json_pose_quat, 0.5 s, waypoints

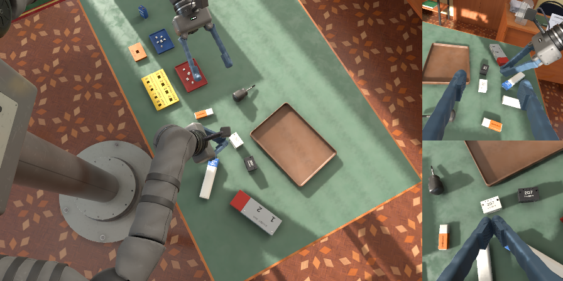R 562 121 114, 43 29 -86, 50 -86 -4, 0. L 516 296 231, 49 -78 -40, -82 -56 9, 82. Camera 566 -124 1055, -4 25 -97, 99 11 -1
{"right": {"position": [0.562, 0.121, 0.114], "rotation": [0.088, -0.931, -0.247, -0.254], "gripper": 0.000}, "left": {"position": [0.516, 0.296, 0.231], "rotation": [0.287, 0.750, -0.368, 0.469], "gripper": 0.082}}

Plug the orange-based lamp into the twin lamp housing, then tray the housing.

{"right": {"position": [0.541, 0.122, 0.102], "rotation": [0.083, -0.932, -0.244, -0.254], "gripper": 0.040}}
